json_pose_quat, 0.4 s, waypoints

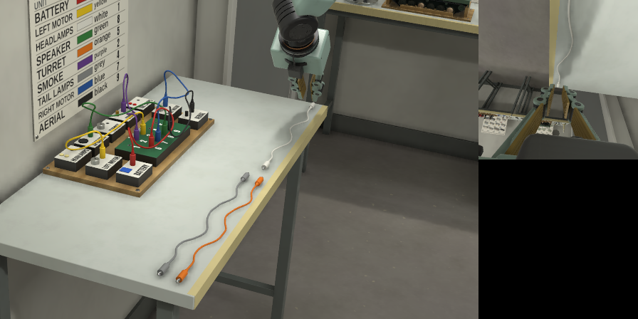R 724 -670 854, 0 -67 -74, 100 1 0, 23. Camera 310 1178 1577, 27 -86 -44, -94 -34 8
{"arm": {"position": [0.724, -0.670, 0.854], "rotation": [0.254, 0.658, 0.662, -0.253], "gripper": 0.023}}

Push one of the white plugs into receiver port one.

{"arm": {"position": [0.725, -0.714, 0.824], "rotation": [0.367, 0.602, 0.606, -0.367]}}
